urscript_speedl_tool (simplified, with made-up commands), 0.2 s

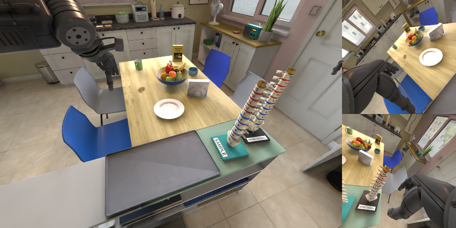R 542 214 392, -16 99 4, 22 0 98, 33, tips 12 8 104, 13 70 105, 5 37 63, -9 34 55, -18 32 50. L -189 228 399, 0 100 0, 14 0 -99, 81, tips 13 10 103, 18 -89 104, 3 -90 105, -11 -90 102, -24 -88 86. Base. Head -8 44. Camera 663, 0 70 72, 100 0 0

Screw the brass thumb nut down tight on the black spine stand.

halt
